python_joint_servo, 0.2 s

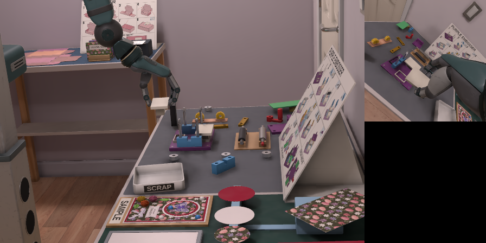R joints 82 37 130 -25 6, 145 -462 147, 6 -2 -100, 7 -100 2, 42, tips 15 17 124, 24 75 126, 6 74 125. Torso joints 755. Base. Camera -1467 -706 591, 95 11 -30, 9 -99 -8
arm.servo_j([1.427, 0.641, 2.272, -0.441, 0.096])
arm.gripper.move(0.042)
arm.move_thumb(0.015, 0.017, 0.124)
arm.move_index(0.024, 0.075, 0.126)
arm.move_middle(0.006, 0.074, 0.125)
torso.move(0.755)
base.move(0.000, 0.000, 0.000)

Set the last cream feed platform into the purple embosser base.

arm.servo_j([1.403, 0.666, 2.212, -0.410, 0.124])
arm.gripper.move(0.028)
arm.move_thumb(0.016, 0.034, 0.121)
arm.move_index(0.023, 0.066, 0.124)
arm.move_middle(0.006, 0.066, 0.123)
